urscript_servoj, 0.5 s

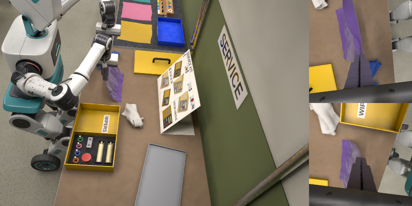R joints 118 42 -89 104 -62 96 -20, 402 -142 198, 0 13 -99, -100 6 1, 2. L joints 126 27 -100 96 -54 87 -26, 411 58 203, -1 -14 -99, -100 6 0, 2. Torso joints 239. Base. Camera 471 -1063 1131, 15 62 -77, 99 -8 13
servoj([2.0522, 0.7312, -1.5508, 1.8223, -1.0763, 1.6821, -0.3574]) # right
rq_move(251) # right
servoj([2.1950, 0.4652, -1.7403, 1.6750, -0.9497, 1.5150, -0.4523]) # left
rq_move(251) # left
set_torso([0.239])
set_base([0.000, 0.000, 0.0000])

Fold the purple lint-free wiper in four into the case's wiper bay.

servoj([2.1890, 0.7451, -1.4738, 1.8882, -0.9122, 1.7628, -0.2349]) # right
rq_move(255) # right
servoj([2.3112, 0.4982, -1.6484, 1.7429, -0.8260, 1.6057, -0.3456]) # left
rq_move(253) # left
set_base([0.000, 0.000, -0.0002])
